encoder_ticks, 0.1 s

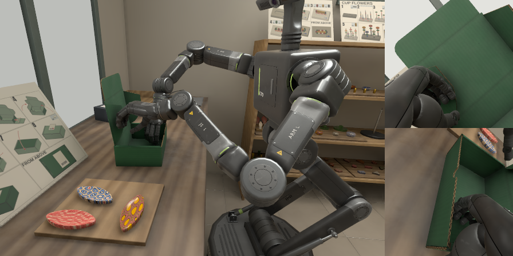R joints 110 32 -124 95 111 -35 -21, 499 -89 803, -4 -14 -99, 33 93 -14, 80, tips 15 -3 124, 20 93 125, 4 92 125, -12 88 122, -27 90 109. L joints 48 30 -45 112 9 -57 42, 595 71 909, 56 -19 -81, -77 26 -59, 19, tips 15 -29 124, 21 -64 126, 4 -63 125, -12 -65 122, -28 -67 110. Torso joints 218. Base. Camera 454 761 1167, -10 -93 -35, -99 10 4
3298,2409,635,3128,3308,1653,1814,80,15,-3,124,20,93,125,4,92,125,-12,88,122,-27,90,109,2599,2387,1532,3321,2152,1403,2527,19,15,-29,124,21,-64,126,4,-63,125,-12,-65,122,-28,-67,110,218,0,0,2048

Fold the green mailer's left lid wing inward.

3292,2397,625,3122,3304,1649,1820,61,15,8,125,21,89,126,4,91,126,-12,88,122,-28,90,109,2584,2367,1537,3353,2107,1335,2549,21,15,-30,124,21,-65,126,4,-64,125,-12,-65,122,-28,-66,110,218,0,0,2048
